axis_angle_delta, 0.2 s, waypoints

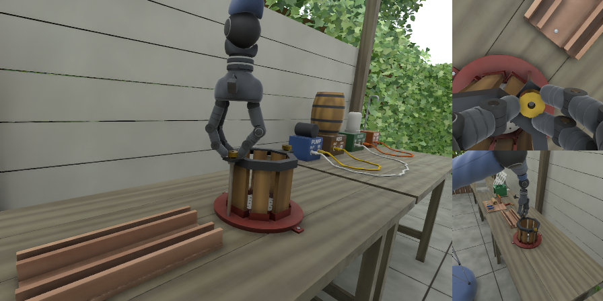R 545 -584 186, 0 0 -100, 100 2 0, 15, tips 0 -19 176, 15 22 177, -15 16 177. Base. Camera 409 -43 297, 27 -94 -20, -96 -29 6

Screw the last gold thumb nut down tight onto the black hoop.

position: 0.0 0.2 0.1; rotation: 0.00 0.00 -1.00 23.5; gripper: 0.1; thumb: 0.0 0.3 -0.1; index: 0.0 -0.2 -0.1; middle: 0.0 -0.2 -0.1
base: 0.0 0.0 0.0
